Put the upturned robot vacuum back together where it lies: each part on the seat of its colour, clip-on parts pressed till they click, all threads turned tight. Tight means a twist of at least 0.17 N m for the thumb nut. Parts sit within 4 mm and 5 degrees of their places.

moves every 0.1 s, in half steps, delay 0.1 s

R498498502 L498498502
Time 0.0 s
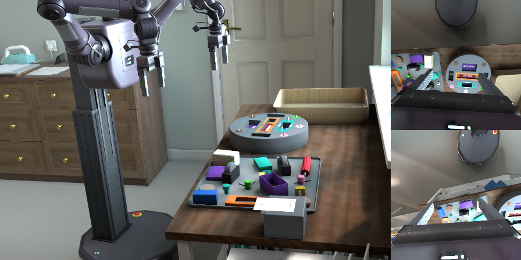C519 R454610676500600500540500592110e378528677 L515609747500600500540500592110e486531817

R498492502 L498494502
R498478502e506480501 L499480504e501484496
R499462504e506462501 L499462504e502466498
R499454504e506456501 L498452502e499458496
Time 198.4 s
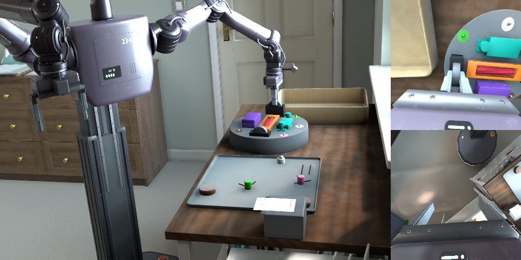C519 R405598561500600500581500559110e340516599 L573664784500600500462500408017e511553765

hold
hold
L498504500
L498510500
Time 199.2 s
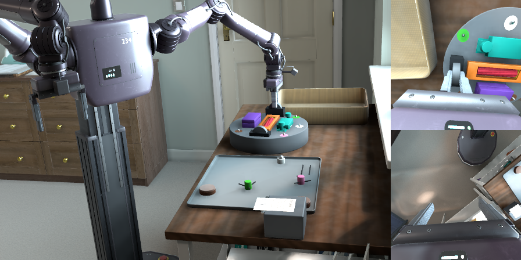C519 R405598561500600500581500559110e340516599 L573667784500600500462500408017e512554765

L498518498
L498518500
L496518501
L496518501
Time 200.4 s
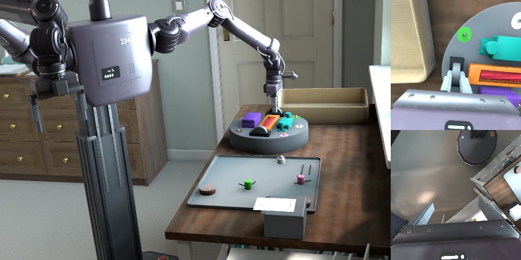C519 R405598561500600500581500559110e340516599 L573673784501600499462500407017e513558764

L498492500
hold
hold
L498494500500502502510
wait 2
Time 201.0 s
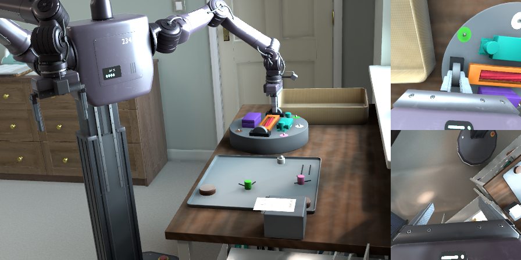C519 R405598562500600500581500559110e340516599 L573673784501600499462500407017e513557765

hold
L496494501
hold
L496494501
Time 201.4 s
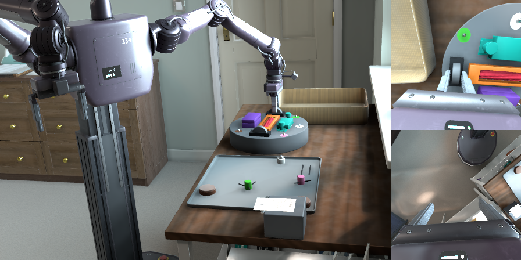C519 R405598561500600500581500559110e340516599 L573672784500600500462500408027e513557764

L496486501
L495470497
L496454491
L493458477
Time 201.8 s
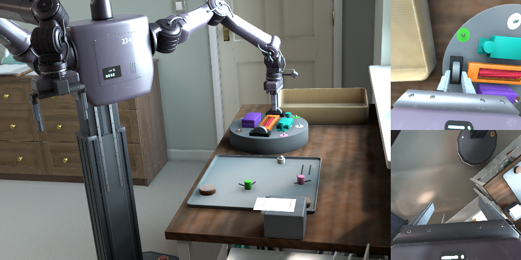C519 R405598562500600500581500559110e340516599 L573669783500600500461500408027e512555765

L490476455
L487490429500500500540
L481496412500500500540e486496509
L476498401500500500540e488500509
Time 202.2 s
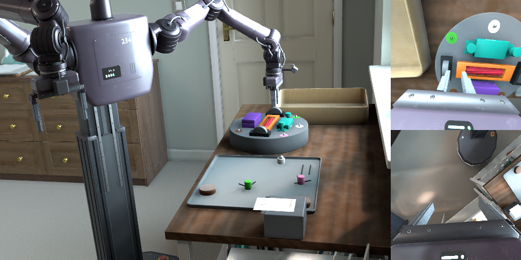C519 R405598561500600500581500559110e340516599 L572663774500600500461500408027e509551766

L474498399500500500540e493502506
L470500400500500500539
L469500402
L467498403
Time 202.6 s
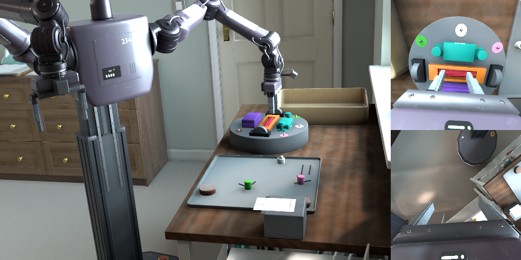C519 R405598561500600500581500559110e340516599 L566663749500600500461500408066e507551768

L465498405
L463500406
L461498406
L458498409e522524489
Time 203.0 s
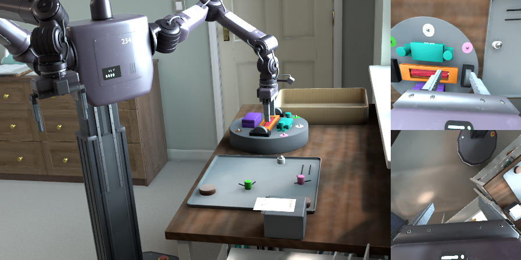C519 R405598561500600500581500559110e340516599 L558663727500600500461500408069e510553766

L454500412
L452500412
L450502413
L449506415
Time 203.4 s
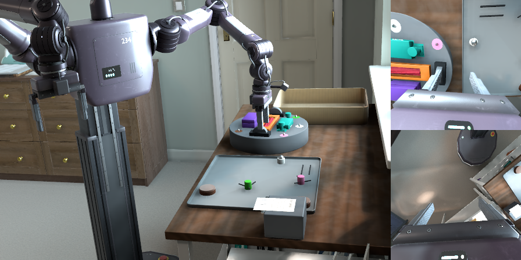C519 R405598561500600500581500559110e340516599 L549663707500600500461500408069e517559762

L447512415
L443518418
L441522419
L438526419
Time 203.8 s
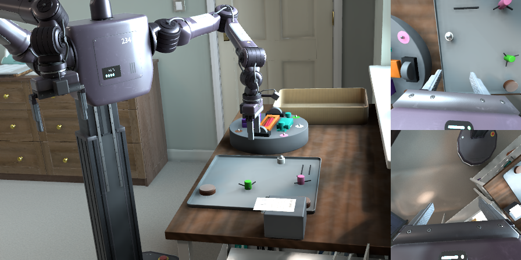C519 R405598561500600500581500559110e340516599 L539666690500600500461500408069e524564755

L436530422
L434532422
L432536423
L431536427e526554411
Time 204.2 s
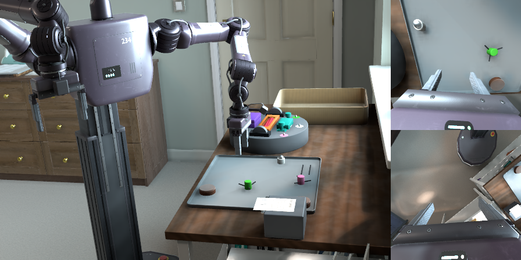C519 R405598561500600500581500559110e340516599 L523673669500600500461500408069e535579735

L427534428
L427530428
L422530431
L425524436e493540403
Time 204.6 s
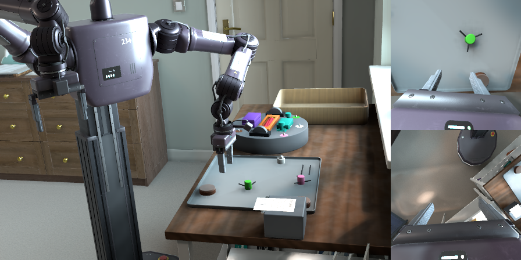C519 R405598561500600500581500559110e340516600 L507681653500600500461500408069e537591713

L433518445e495516409
L450514458e494502426
L468510476e496498452
L486504491e497500476
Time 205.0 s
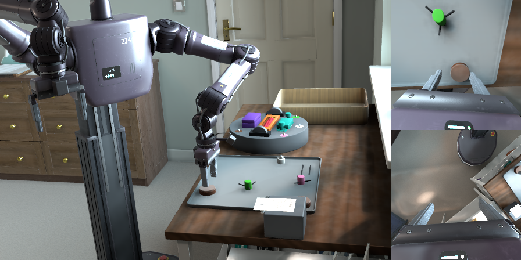C519 R404598561500600500581500559110e340516599 L494686641500600500461500408069e535593697

L495500497e501500494
Le500500498
hold
hold
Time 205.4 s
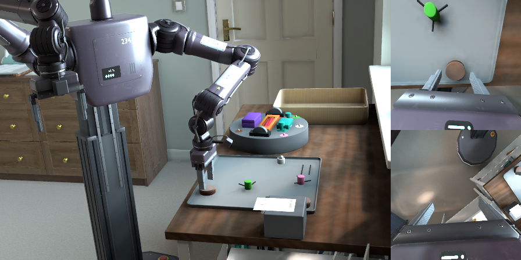C519 R404598561500600500581500559110e340516599 L493686640500600500461500408069e535593696

hold
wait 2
L501500504
hold
L501500504
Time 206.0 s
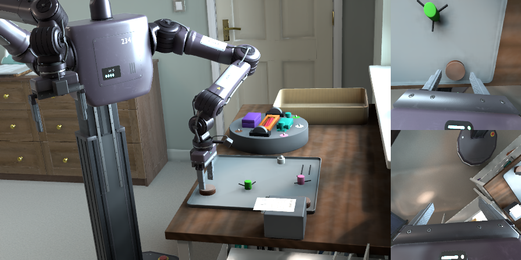C519 R404598561500600500581500559110e340516599 L493686641500600500461500408069e535593696

hold
hold
L500514502
L500530502
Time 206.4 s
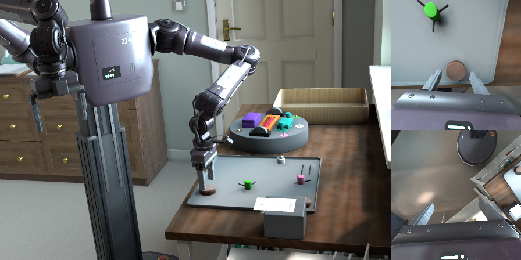C519 R404598561500600500581500559110e340516599 L493686641500600500461500408069e535593696

L499530504
L498520502
hold
L500502502
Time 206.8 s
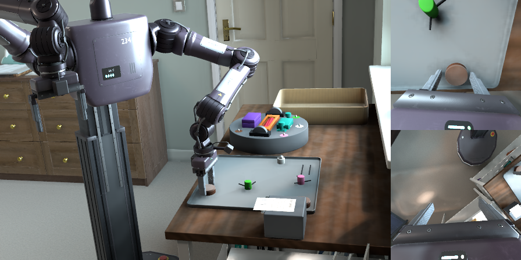C519 R405598561500600500581500559110e340516599 L493692641500600500461500408069e534596696

L500500502498498500460
L500498502500498500460
L500498502500500500460
hold
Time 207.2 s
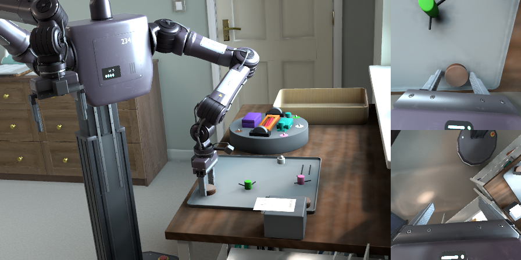C519 R404598561500600500581500559110e340516599 L493693641500600500462500407069e534596697

hold
L498498500500500500460
L498498500500500500490
L500498502500500500490
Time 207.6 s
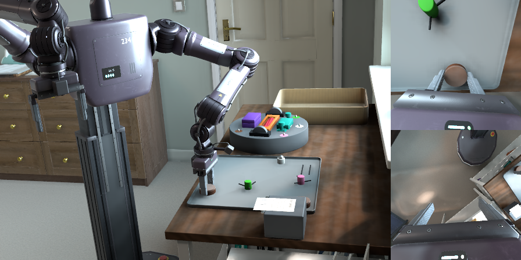C519 R405598561500600500581500559110e340516599 L493693641500600500462500408054e534596697

L500496502500500500490
L500492502
L505488505
L520480516500498500500
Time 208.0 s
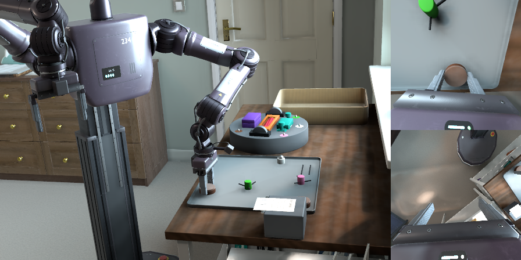C519 R404598561500600500581500559110e340516599 L494691641500600500462500408054e535595697

L537474529500494500500
L555468545500492500500
L570464560500490500500
L574460568500488500500
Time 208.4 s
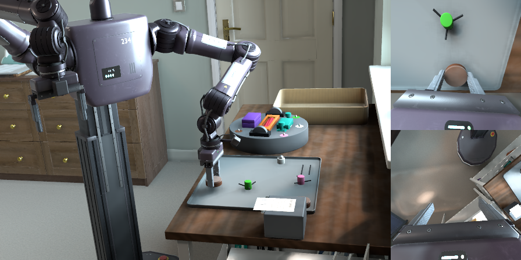C519 R404598561500600500581500559110e340516599 L503685649500600500466500406054e538588712

L573460572500488500500
L566460576500488500500
L560458577500488500500
L552458581500488500500
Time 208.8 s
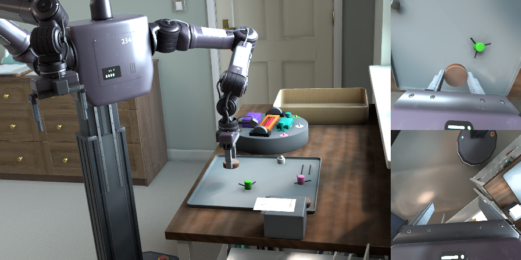C519 R405598561500600500581500559110e340516599 L517677663500600500474500403054e537580729

L546460582500488500500
L541460585502488500500
L537462586502488500500
L527468588500488500500e444464573
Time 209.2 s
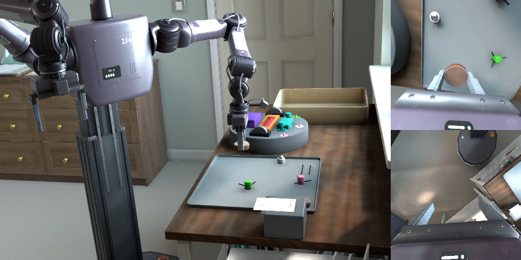C519 R405598561500600500581500559110e340516599 L529667684500600500485500401054e525567753

L522472591500488500500
L516478593500488500500
L509486596500488500500
L503492598500488500500
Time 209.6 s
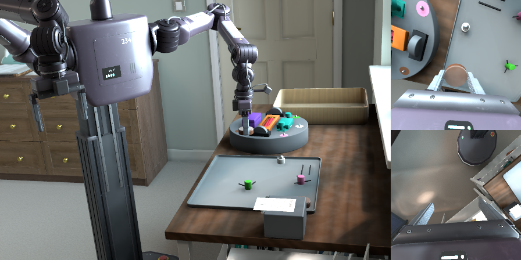C519 R405598561500600500581500559110e340516599 L534662704500600500494500400054e509558768

L497496599502488500500e429470540
L491500600502488500500e424472537
L485502599500488500500e424470529
L482508594500490500500e435472520
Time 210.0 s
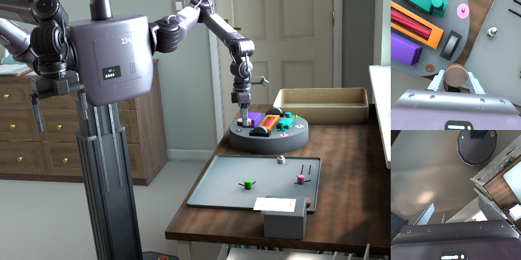C519 R405598561500600500581500559110e340516599 L533662723500600500502500400054e496553774

L481516582500490498500e448480513
L484526557e473492506
L489532533502496500500e495504503
L495528515
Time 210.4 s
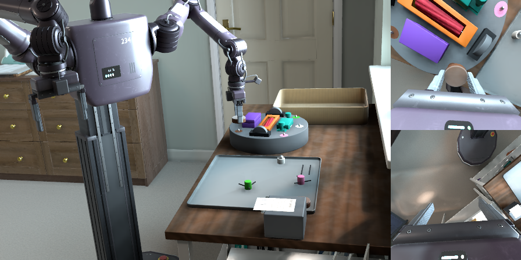C519 R405598562500600500581500559110e340516599 L529665741500600500509499400054e485548777

L499522504
L498514500
L498506500
L496502501
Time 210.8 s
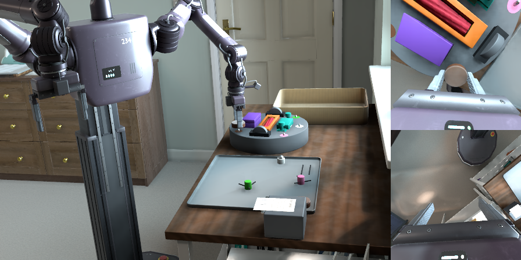C519 R405598561500600500581500559110e340516599 L529671743500600501510501400054e487550777

L496500501498500500500
L498498500
hold
hold
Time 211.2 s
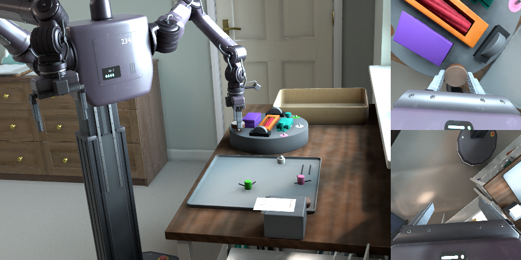C519 R405598561500600500581500559110e340516599 L529671743500600500510500400054e487550777

hold
hold
L496498499
hold
hold
